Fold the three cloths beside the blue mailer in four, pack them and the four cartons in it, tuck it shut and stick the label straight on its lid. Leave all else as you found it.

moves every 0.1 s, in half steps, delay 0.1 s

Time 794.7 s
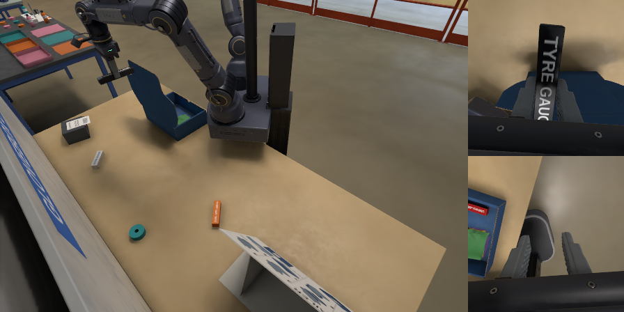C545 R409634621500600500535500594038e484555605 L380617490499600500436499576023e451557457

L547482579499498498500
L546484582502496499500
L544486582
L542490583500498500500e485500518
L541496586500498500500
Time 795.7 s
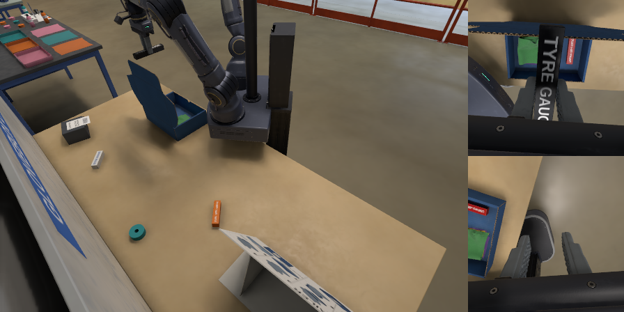C545 R409634621500600500535500594038e483555605 L401617538500600499431501573023e445557473

L519538565503498501500
L512548551
L507558535
L505574528500498500500
L504590524
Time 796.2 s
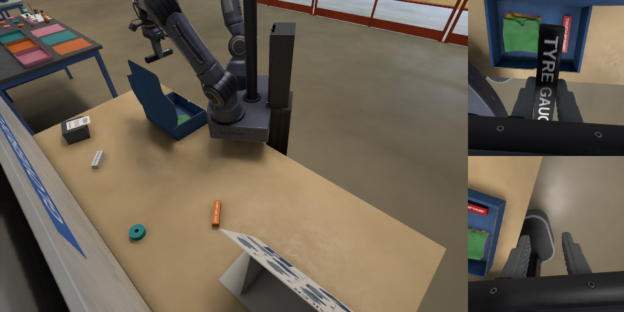C545 R410634621500600500535500594038e483555605 L404632551500600499430500572023e439559482

L501598521
L499598515e464526526
L499594509e465528522
L495586504502498499500
L494576500
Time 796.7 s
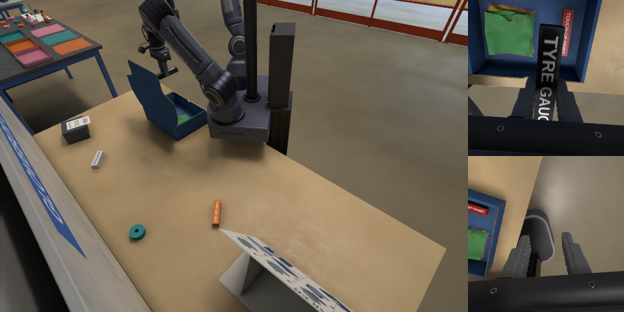C545 R409634621500600500535500594038e484555605 L404656555500600499430500571023e432565489

L492568496
L492560494501500502500
L491556490
L491550490
L491544490
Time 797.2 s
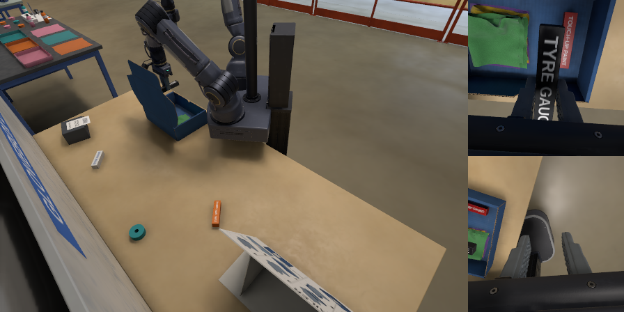C545 R409634621500600500535500594038e484555605 L401676554500600500429500571023e425572495

L492536490
L494532489
L495526491
L496518493e487514498
L498510494
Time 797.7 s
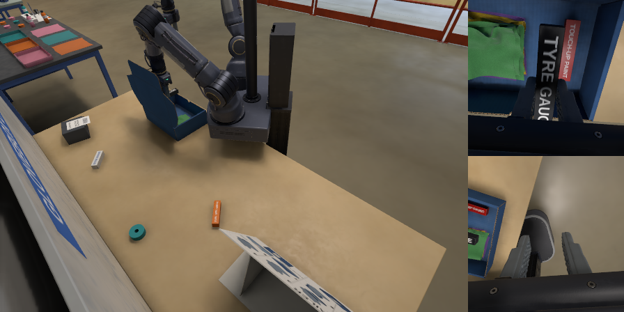C545 R410634621500600500535500594038e484555605 L399684552500600500430500571023e421576496

L501506496
L501502497
hold
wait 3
L501498496
hold
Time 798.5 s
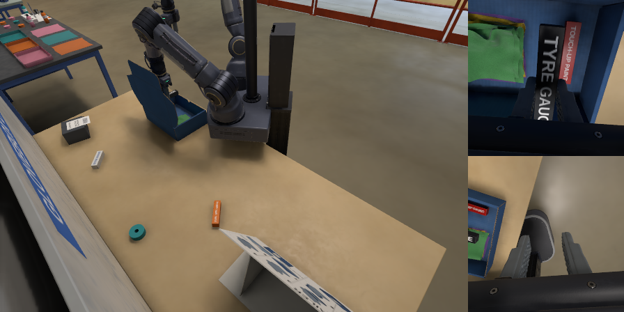C545 R409634621500600500535500594038e484555605 L398685552500600500430500571023e421576496

hold
hold
Le505496509
Le518488524
Le528484533
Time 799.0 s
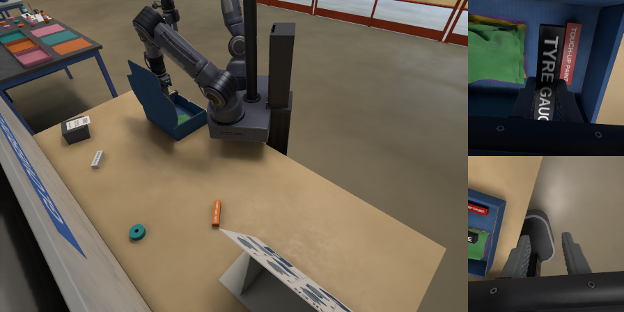C545 R409634621500600500535500594038e484555605 L398685552500600500429500571023e421576496

Le531484536
Le531486536
Le531488536
Le524492530
hold
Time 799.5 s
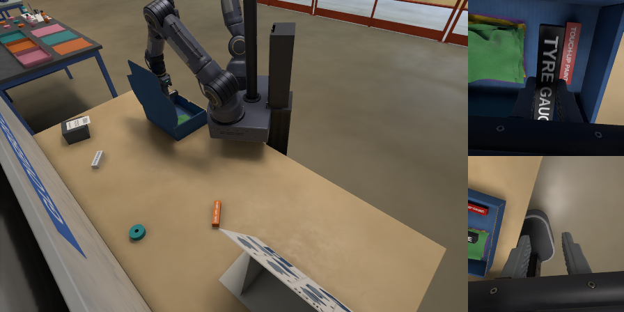C545 R410634621500600500535500594038e484555605 L398685552500600500430500571023e430571505

hold
hold
L501512497
L501526496
L499540492
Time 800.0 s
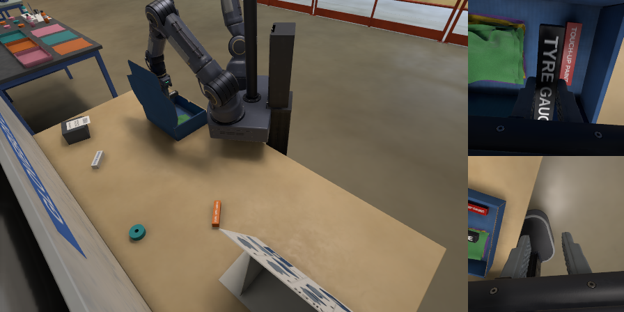C545 R410634621500600500535500594038e484555605 L398687552500600500430500571023e431571508

L499548492
L499552492
L499550492
L499542492
L500530494
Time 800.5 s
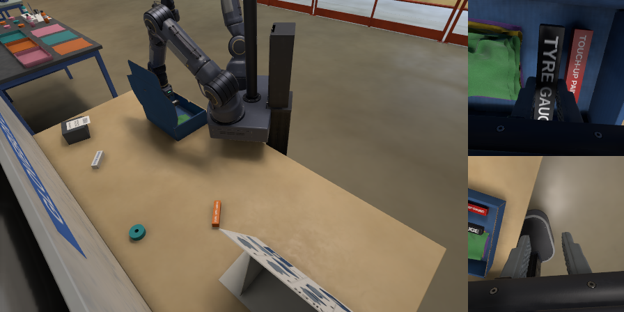C545 R409634621500600500535500594038e484555605 L398701550500600500429500571023e426578512

L501516496
hold
hold
hold
L502510499
L503524501501500497500
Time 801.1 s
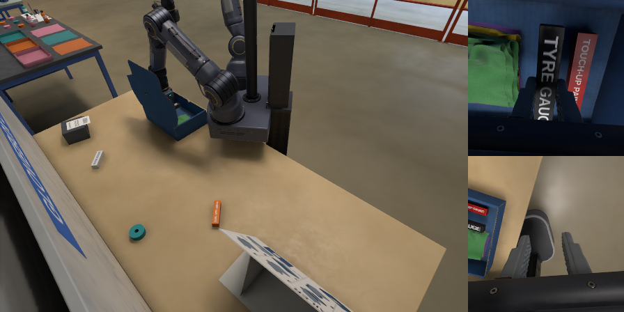C545 R410634621500600500535500594038e484555605 L397704550500600500429500571023e424581514

L502532499
L501532497
L503528497
L504520499
L502514499
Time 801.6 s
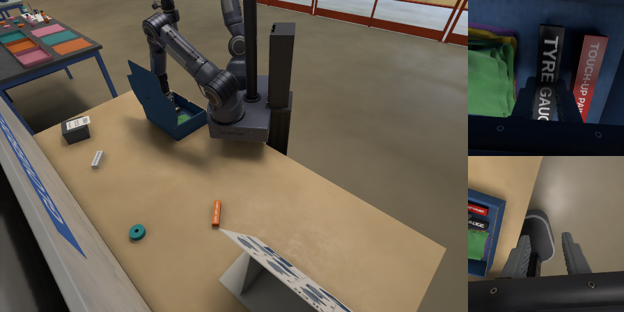C545 R409634621500600500535500594038e484555605 L398712550501600500429501571023e421586516

L501508497
L501504497
L501504497
hold
hold
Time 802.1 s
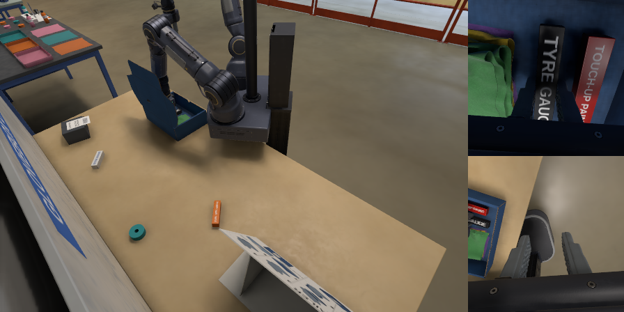C545 R410634621500600500535500594038e484555605 L398715550501600500429500571023e421588518

hold
L502498499500500500510
L502498499500500500504
L502498499500500500511
hold
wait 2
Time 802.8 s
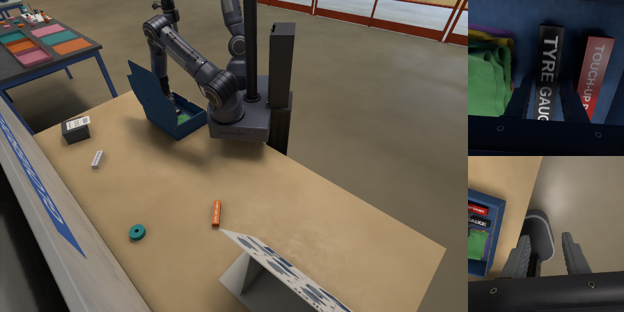C545 R409634621500600500535500594038e484555605 L398715550501600500429501571034e421588518

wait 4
L501498497501500502481
L501494496501500502485
L501488496
L501482497500500500492
L502474499
L502468499500502500509
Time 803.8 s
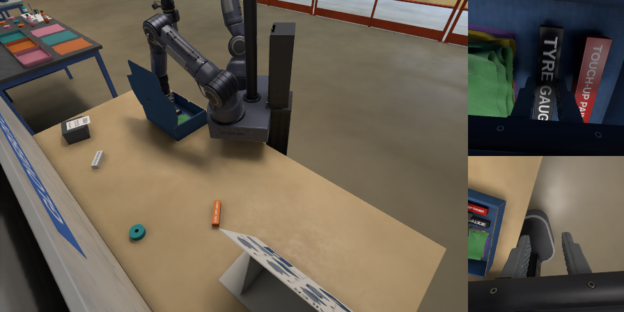C545 R409634621500600500535500594038e484555605 L398712550500600500429500571026e422586517

L501462497
L501458497
L504452499501502502500
L506446500
L508438504500504500500
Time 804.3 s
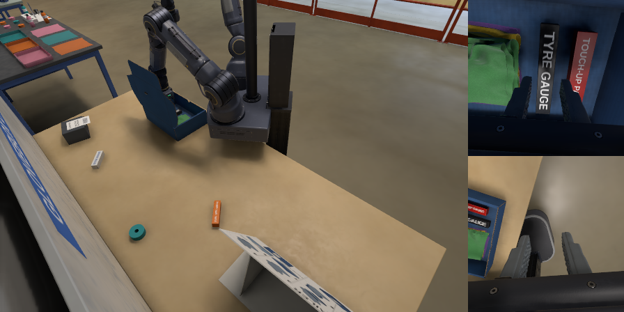C545 R409634621500600500535500594038e484555605 L398701550499600500431499572034e427577512

L511434507500506500503e520466472
L513428508500506500500
L515422508500506500504
L515418506500506500500
L511416501499508498500
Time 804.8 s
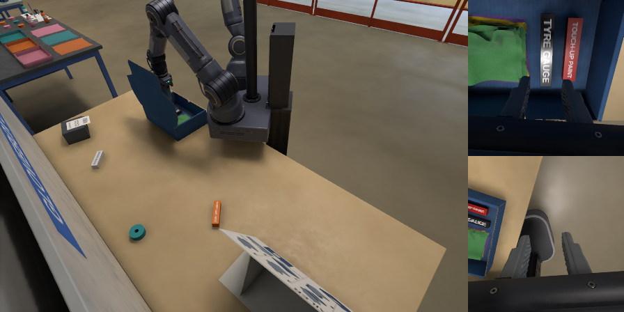C545 R409634621500600500535500594038e484555605 L401683552499600501434499575038e433569506

L506410498499514498500
L503404495500520500500
L501404489498524501500
L498400488498524501504
L498402486500524500500
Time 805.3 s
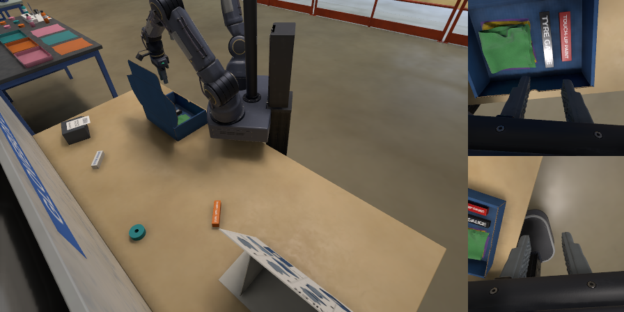C545 R410634621500600500535500594038e483555605 L402656551499600500448500586038e442559493

L494404483500524500505
L491410480500524500500
L491422478499524498503
L490434476499526498500
L488440470500528500500
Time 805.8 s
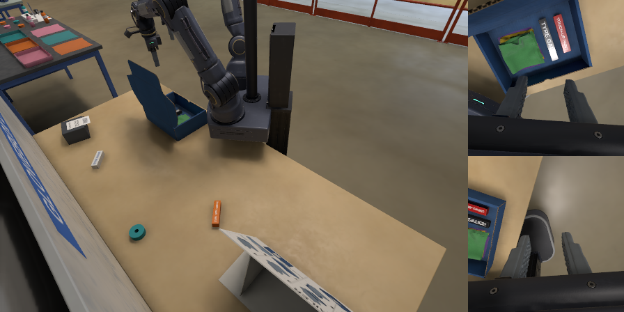C545 R409634621500600500535500594038e483555605 L399632546500600501470499595045e446556484

L484448457498532501500
L478452444498534501500
L467458433500536500500
L463464426500536500503
L459472425500536500500
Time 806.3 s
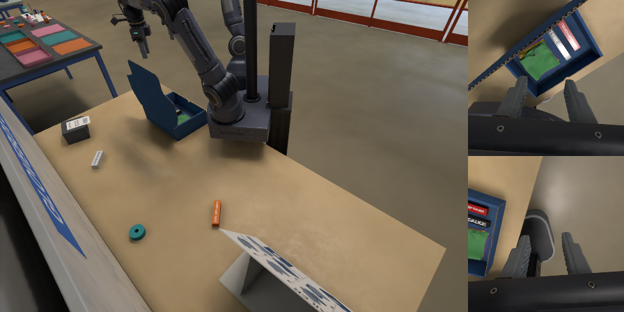C545 R410634621500600500535500594038e483555605 L392619533500600500500500600045e447555475

L455480426500536500504
L453492433499534503500
L450504436499536503500
L445514436499536503500
L446520438499536503500
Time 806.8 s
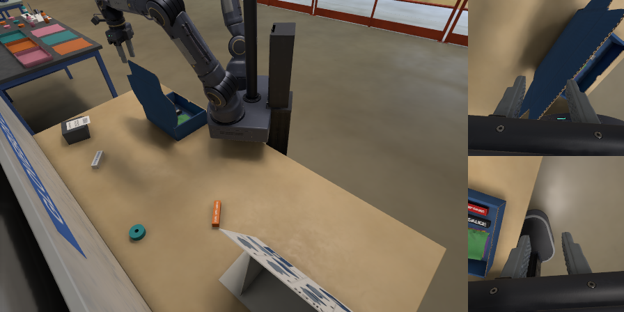C545 R410634621500600500535500594038e484555605 L380616516499600500531500595049e445557470

L443526436499536503500
L442530439499536503503
L443534441499536503500
L446536444499536504500
L449538447497534505500
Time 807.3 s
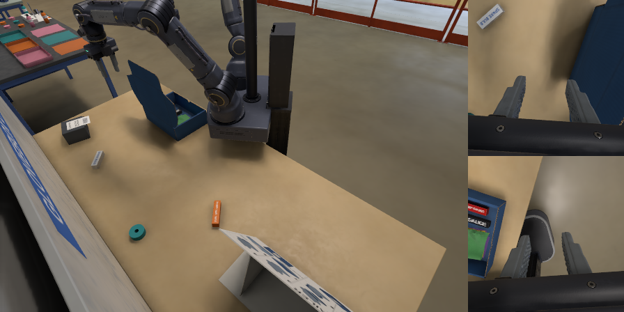C545 R409634621500600500535500594038e484555605 L364624499498600500561501579049e437561467

L450542449497532503500
L451548453497530503500
L452554455499528504500
L454562456499528504500
L455566458497528503500
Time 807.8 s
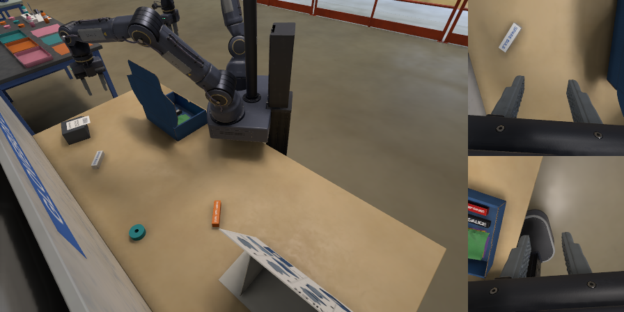C545 R409634621500600500535500594038e484555605 L350636486495600500582504558052e428569464

L456570462497526503500
L457574464497528505500
L460576467497528505500
L463578472497528503500
L470576478499524503500
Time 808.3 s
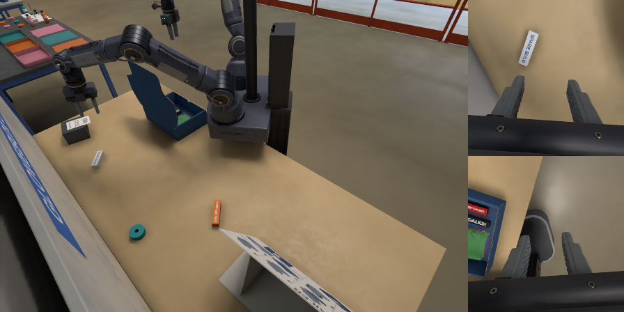C545 R409634621500600500535500594038e484555605 L337656476492600499594508534052e417580461

L475576481499518503500
L477574482499514504500
L479570486499510504500
L481568487499510503500
L486564488499508503500
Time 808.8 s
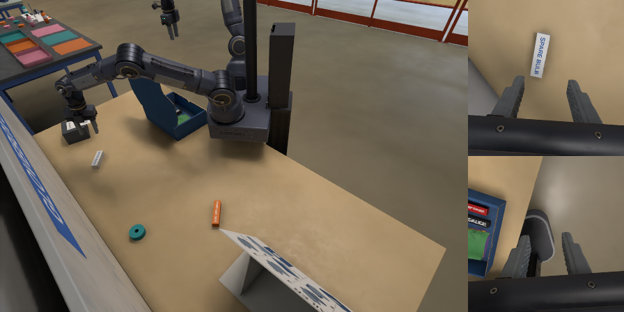C545 R409634621500600500535500594038e484555605 L329677471490599500598510518052e409593459

L489558491499508503500
L490552495499508503500
L492550494499506503500
L494542496499504503500
L495536497499504503500
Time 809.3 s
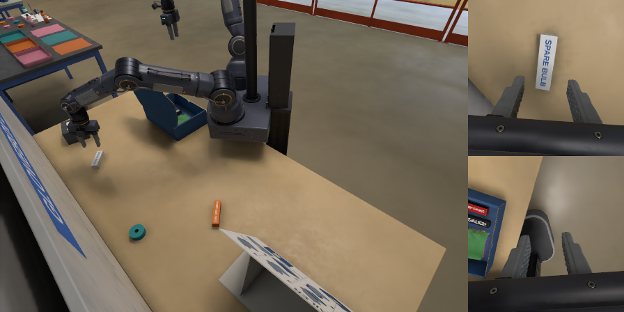C545 R409634621500600500535500594038e484555605 L325695468488599500599512510052e403605459

L497530499499504503500
L500526500500504500500
L500520500
L500512500500502500500
L500506500
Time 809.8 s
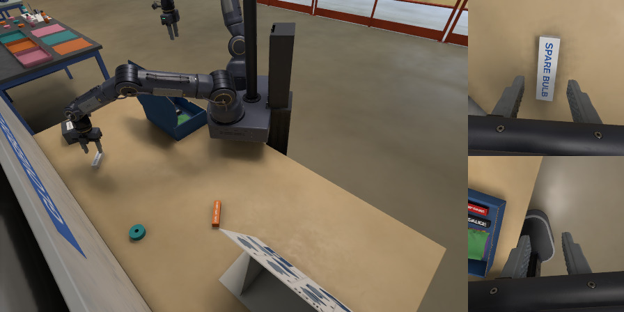C545 R409634621500600500535500594038e484555605 L324703468488599500599512507052e401610459

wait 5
L503498501
hold
L503498501
hold
hold
L502510499501500502497
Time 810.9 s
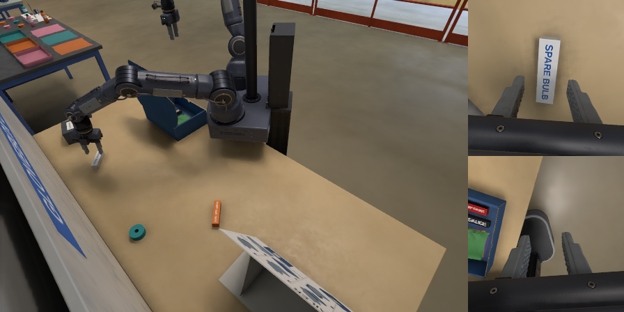C545 R409634621500600500535500594038e484555605 L324703468488599499599512506052e401611459

L502526499500500500494
L502538499500498500500
L500542500500498500497
L500540500
L498530501
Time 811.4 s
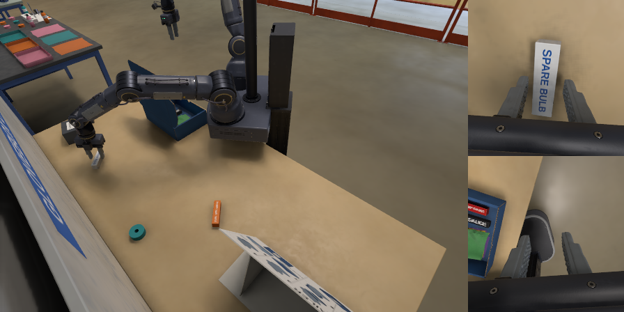C545 R409634621500600500535500594038e484555605 L324713468488599499599512507043e400617460

L500518500
hold
hold
L503496501498500501492
hold
